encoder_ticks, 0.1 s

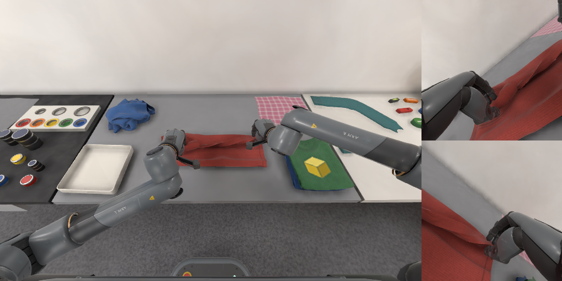R joints 40 69 -51 114 -154 55 -113, 580 -186 812, 26 0 -96, 96 1 26, 12, tips 17 33 124, 25 61 124, 6 61 125, -14 61 121. L joints 14 44 -50 125 -15 -71 70, 524 112 821, 34 1 -94, -94 0 -34, 15, tips 17 -30 124, 25 -62 125, 6 -62 124, -14 -62 121. Torso joints 582. Base. Head 0 50. Camera 127 0 1333, 64 0 -77, 0 -100 0
2502,2835,1466,3341,299,2674,762,12,17,33,124,25,61,124,6,61,125,-14,61,121,2204,2544,1475,3469,1880,1239,2841,15,17,-30,124,25,-62,125,6,-62,124,-14,-62,121,582,0,0,2048,2048,2617

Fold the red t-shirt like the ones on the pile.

2515,2837,1462,3333,344,2681,738,21,17,26,124,26,67,124,6,67,125,-15,67,121,2212,2543,1482,3479,1921,1214,2823,21,17,-26,124,25,-67,125,6,-67,124,-15,-68,121,582,0,0,2048,2049,2617
